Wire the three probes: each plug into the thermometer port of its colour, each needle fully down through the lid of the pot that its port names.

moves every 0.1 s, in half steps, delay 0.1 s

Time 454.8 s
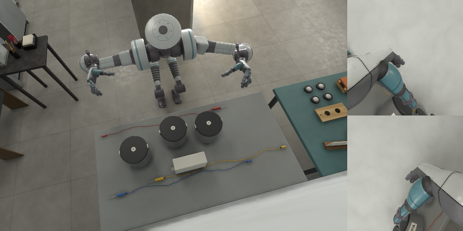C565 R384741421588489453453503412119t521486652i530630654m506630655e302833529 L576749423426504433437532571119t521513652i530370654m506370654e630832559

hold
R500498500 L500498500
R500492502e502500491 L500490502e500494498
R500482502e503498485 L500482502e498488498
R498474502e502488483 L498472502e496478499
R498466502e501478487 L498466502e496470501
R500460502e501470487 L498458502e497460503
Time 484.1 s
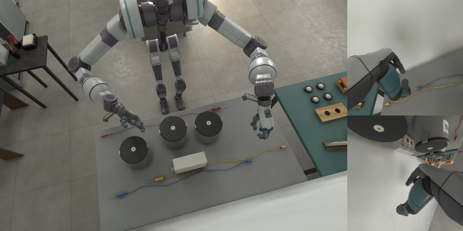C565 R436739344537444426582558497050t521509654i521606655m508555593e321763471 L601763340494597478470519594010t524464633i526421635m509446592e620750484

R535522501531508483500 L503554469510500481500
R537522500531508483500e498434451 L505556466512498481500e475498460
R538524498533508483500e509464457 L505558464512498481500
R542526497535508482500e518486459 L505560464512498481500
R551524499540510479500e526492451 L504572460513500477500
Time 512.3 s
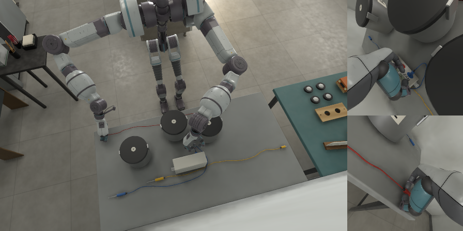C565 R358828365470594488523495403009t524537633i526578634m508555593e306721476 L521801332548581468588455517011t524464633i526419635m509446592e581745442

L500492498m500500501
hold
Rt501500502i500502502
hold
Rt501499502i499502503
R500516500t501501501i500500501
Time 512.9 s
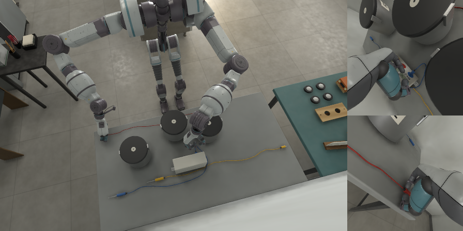C565 R358829365470595487523494403008t524538632i526579634m508555593e306721476 L522796334548583470588455516011t524464633i526419635m509446593e582744442

Rt501504499i500496499m500500496 L499502494
Rt501507498i501494498
Rm500500496
Rt501502500i500498501m500500496
Rt501498502i500501503m500500496
Rt500495503i499504504m500500496
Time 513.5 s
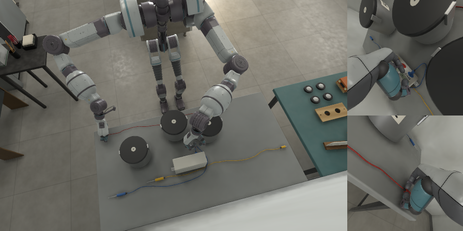C565 R358829365470595488523495403000t524544630i527574632m509555588e306721476 L522797333548583470588455516011t524464633i526419635m509446593e581744441

Rt501498502i500502503m500500499
Rt501503500i500498501
Rt502509497i501492498m500500499
Rt502510497i501491498m500500497
R498512502m500500496 L502496498
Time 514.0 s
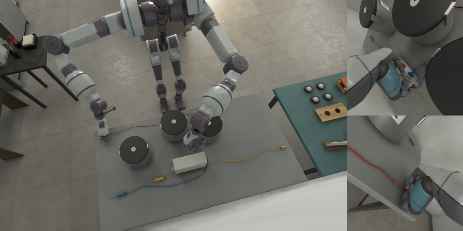C565 R359829365470595487523494403000t524544631i527574632m509555585e306721476 L522797333548583470588455516011t524464633i526419635m509446593e581744441

R498508502i501491498m500500497 L504486499
R498500502t502509496m500501497 L515472501500498500500
R498486502t502510496i502490497 L529460502498492502500
R502468502500498502500 L554454503495484503500
R513448501500496500500t501510496 L575458504493476506500
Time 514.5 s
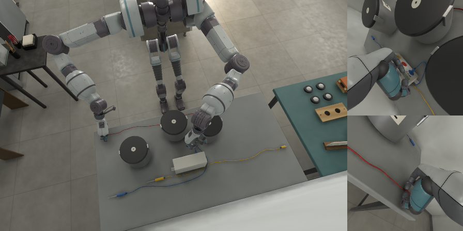C565 R358828365470595488523495403000t524544632i527572634m509556579e306720476 L525792334548583471588456518011t524464633i526419635m509446593e584742442

R529436504500490500500t501506498i501495498m500500499 L595470506491470508500
R550432505500482498500t501507498i500493497 L607484503490464508500
R571436507500474498500t501504499i500496498 L611496503490462508500e558500549
R584438508499468496500t501505498i500495497 L611504503490462508500e556502549
R590440509501464496500t501506497i501494497 L611506503490462508500e551506548
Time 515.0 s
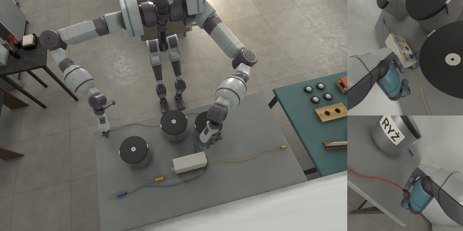C565 R368813366472595484534494406000t524545633i527572635m509556578e305714479 L548785335550584477582463544011t524464633i526419635m509446593e597741452

R594444508501464496500t501508496i501493496 L611512505490462508500e546512549
R598448501499462494500t502509496i502491496 L613510502488462509500e541510548
R600456497499462494500t502510495i502490495 L613510502488462509500e539508547
R599466493501460494500t502511495i502489494 L611520505490462508500e534512544
R600468489501460494500 L611516503490462508500e531510540
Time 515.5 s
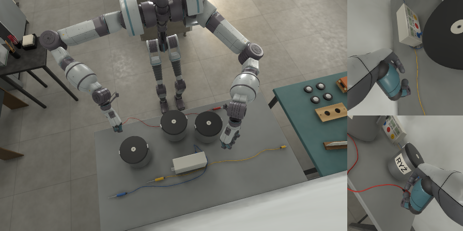C565 R392799367481595475562492422000t524545633i527572635m509556578e306716477 L576787336549586486565475572011t524464633i526419635m509446593e608743464

R597470487501460494500t502512495i502488494e521532455 L611516501488462509500e526510537
R599470487501460496500 L611520503488462509500e524510536
R599468485499460496500 L613520502487462507500
R599474487499460494500 L613524504489462506500
R596480479499460494500 L610528505490462508500
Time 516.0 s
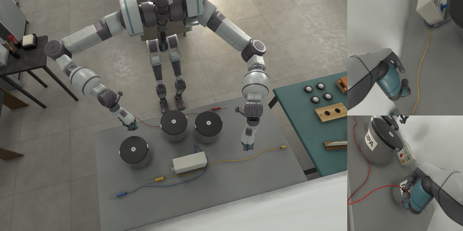C565 R415791365493595471583490445000t524545633i527572635m509556578e311725465 L601791337546589493541486590011t524464633i526419635m509446593e615745473

R594484471501458494500 L609524503488462509500
R593490466501458496500 L609528503489462506500
R592494462499460496500 L609530503489462506500e506506511
R592498460499460494500e569544422 L609534503489462506500e503504505
R592502460499462494500e575542422 L609536503488462509500
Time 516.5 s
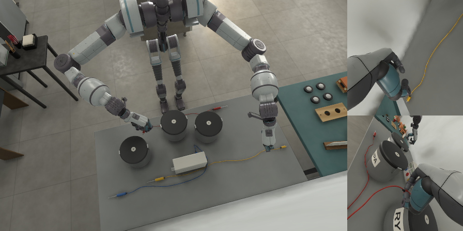C565 R441787357508595471597486481000t524545633i527572635m509556578e324737447 L631798338539592500506497600011t524464633i526419635m509446593e617748477

R593502457499464496500e582540425 L605538502489466506500
R593510455499468496500e590542425 L601544505491472506500
R595520455499474496500 L589546503493480504500
R597530455500480498500 L574546502496486501500
R597532455498484498500 L551534501
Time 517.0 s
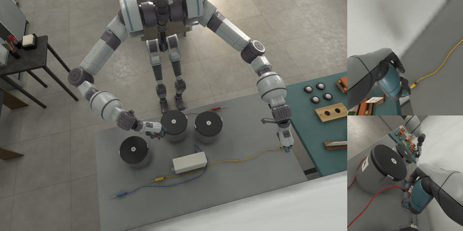C565 R465789347521595475598482510000t524545633i527572635m509556578e345747429 L657808339532595503479504598011t524464633i526419635m509446593e615750475

R593532455498486498500 L531522500498498498500
R586540463498488500500e591522456 L513514501
R579542469498492500500 L504506499
R570544475
R561550481
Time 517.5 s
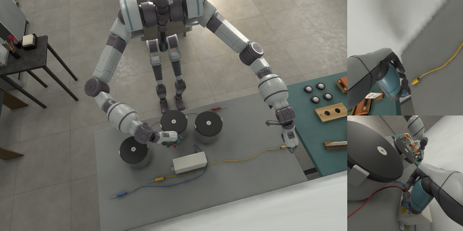C565 R488797337524594477596481522000t524545633i527572635m509556578e369754416 L665813340533595502476506597011t524464633i526419635m509446593e613751473

R552550485
R543552489
R531554493
R518554498e523520501
R510548500t502508496i502491495e515516503
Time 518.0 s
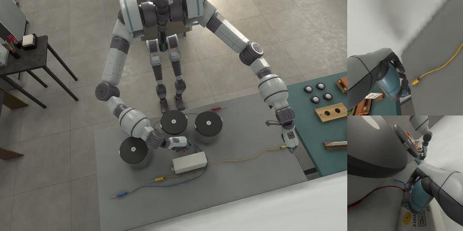C565 R501810333524594477596481522000t524545633i527572635m509556578e383761413 L665813339533594502476506597011t524464633i526419635m509446593e613751473

R504540499t501505498i501494497e509512502
R502530502
R500520502
R500508500 L500498500
hold
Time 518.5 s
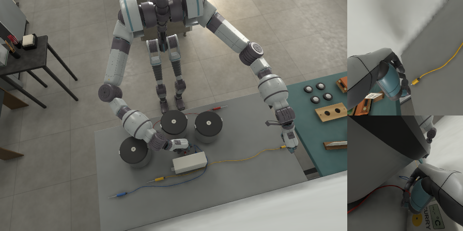C565 R502820333524594477596481522000t524545633i527572635m509556578e385764414 L665814339533594502476506597011t524464633i526419635m509446593e613751473

hold
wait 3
R500498502 L500500502
hold
hold
L500500502
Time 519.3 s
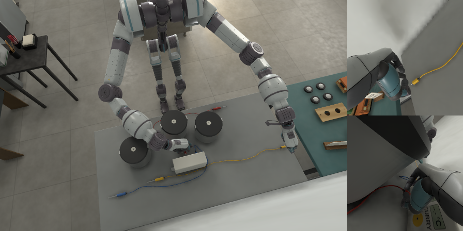C565 R503820333524594476596481522000t524545633i527572635m509556578e385764414 L665813340533594502476506597011t524464633i526419635m509446593e613751473

hold
hold
R503498495502500500500
R506498490504500501500
R509496486504502501500
R511496483505504503500
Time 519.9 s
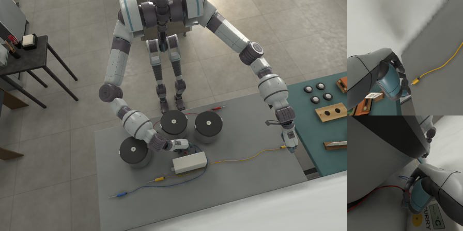C565 R503819332524594478596481522000t524545633i527572635m509556578e386764413 L665813340533594502476506597011t524464633i526419635m509446593e613751473

R510496479
R508496482502502502500
R505500485
R501500487
R502500491
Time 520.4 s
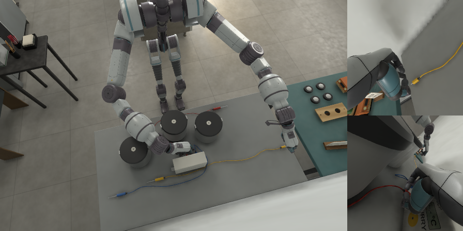C565 R505819328523595480596481519000t524545633i527572635m509556578e392763411 L665813340533594502476506597011t524464633i526419635m509446593e613751473

R501500494
R501500496
Rt501506498i502493496
Rt501507497i502491495
Rt501509496i502490494
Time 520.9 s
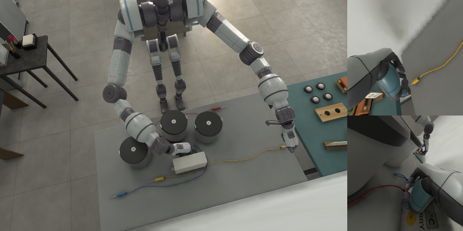C565 R505819327523595480596481519000t524545633i527572635m509556578e393763411 L665813340533594502476506597011t524464633i526419635m509446593e613751473

Rt501510496
Rt501511495i502488493
Rt501512495
hold
Rt502517491i503483489m500500501
R501500496t503520489i504481487
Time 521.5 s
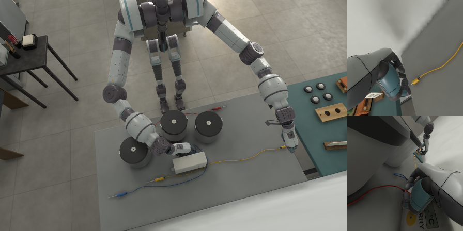C565 R505819327522595480596481519000t524545634i527572635m509556578e393763411 L665813340533594502476506597011t524464633i526419635m509446593e613751473

R501500494t503519490i503481488
R502500491t503520490
R502500489t503521488i504480487
R502500489
R502500491
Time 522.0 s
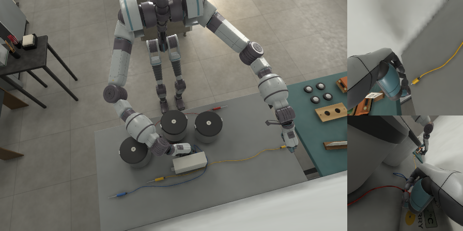C565 R506819326523595480596481520000t524545634i527572635m509556579e394763410 L665813340533594502476506597011t524464633i526419635m509446593e613751473

hold
hold
hold
R499500494t501511495i502489494
R499500496498500498500t499500500i500499500
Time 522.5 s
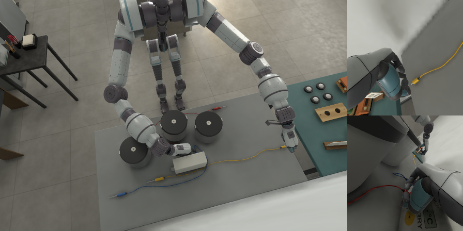C565 R506819326523595480596481520000t525544634i527572635m509556579e395762410 L665813340533594502476506597011t524464633i526419635m509446593e613751473

R498502500489500496500t500499500i500501500
R499508504481502496500
R499512506474502493500t500499500i500502500
R502510508470502492500t500498500e458520523
R499508506472502494500t500494500i499505500m500500501
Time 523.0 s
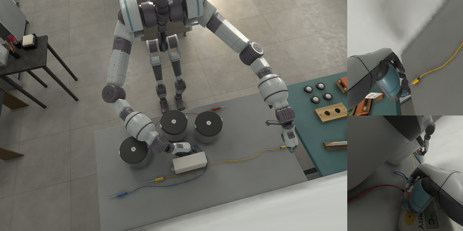C565 R506819325525592469596481521001t524543634i527573635m509556579e390765413 L665813340533594502476506597011t524464633i526419635m509446593e613751473

R501506506480502494500t500493500i499506500m500499506
R500504502489500496500t500496499i499504500m500498509
R500502502496500499500m500499509
Rt500501500m500500507
R500500500
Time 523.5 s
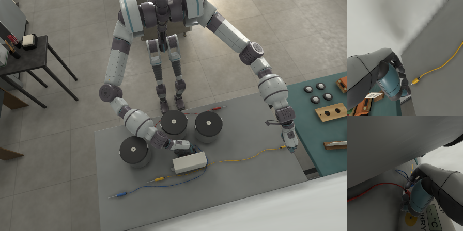C565 R506820326528585455596481523009t524537633i526579635m509554588e384768416 L665813340533594502476506597011t524464633i526419635m509446593e613751473

Rm500500503
Rt500504500i500497500
Rt500505500i501495500
hold
Rt500503500i501495500
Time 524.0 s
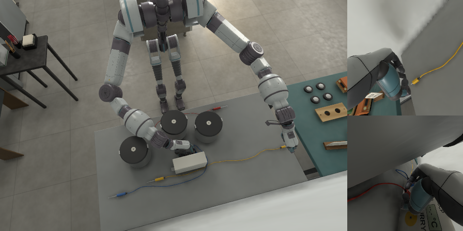C565 R506820326528585455596481522004t524541633i527576635m509554593e384768416 L665813340533594502476506597011t524464633i526419635m509446593e613751473

Ri500495500
Rt500498499i500498500
Rt501507496i501493496m500500498
Rt502516491i503486491m500500496
Rt503523488i504481488
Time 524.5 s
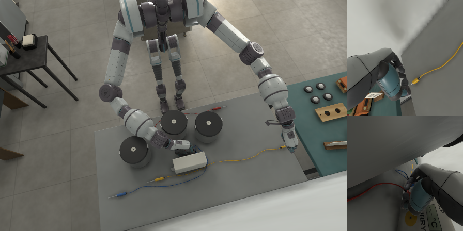C565 R506820326528585455596481522000t524543632i527571635m509554591e384768416 L665813340533594502476506597011t524464633i526419635m509446593e613751473

Rt503521489m500500496
R502498498t503521489i504480488m500500496
R503498493m500500496
R503498487m500500496
R504498483m500500496
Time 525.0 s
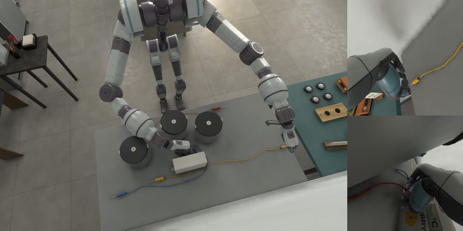C565 R506821326528585455596481522000t524545632i527570634m509554585e384768416 L665813340533594502476506597011t524464633i526419635m509446593e613751473

R506498478
R505498474t502520490m500500497
R503498477
R502500481t502521490m500501498
hold
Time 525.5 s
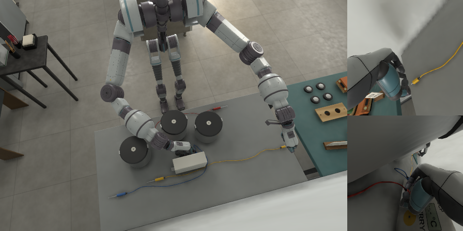C565 R507820324528585455595481523000t526545631i527570634m509554580e387768416 L665813340533594502476506597011t524464633i526419635m509446593e613751473

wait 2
R502500483t501511496i502489495
Rt499500500i500499500 Lt501497499i501503499m500500498
R501500487t500499500i500501500 Lt500499500i500501500m499500500
R500500492 Lt500498499i500502499m499500500
R498498502t500500499 Lt501494498i501506498m500500497
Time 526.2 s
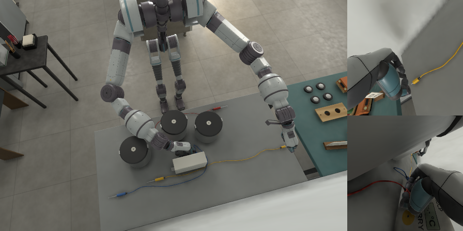C565 R507820323528585455595481523000t526543632i527572634m509555579e387768415 L665813340533594502476506597009t524462632i526421634m509446592e613751473

R495492507i500501500 Lt500501500i500500501m500500501
R493478508t500496501i499504500 Lt500497500i500503500m500500499
R491464508 Lt499503502i499497502m500500502
R492448510t500497500i500503499m500500501e474472493
R490438512502502500500t499499500i499503500m500499506 Lt500503501
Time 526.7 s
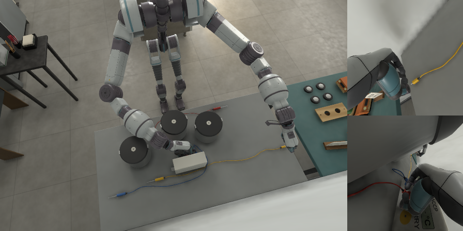C565 R506816324528585455596481522005t526540632i527575634m509555579e384767415 L665813340533594502476506597005t524460632i526423635m508446592e613751473

R479424509502508500500t499499501i500503501m500498509 Li500499500
R468418503502516502500m500499509
R454414496502524502500t499499501i500501501m500501507
R446414489504530501500
R440428480504534501500e451452502
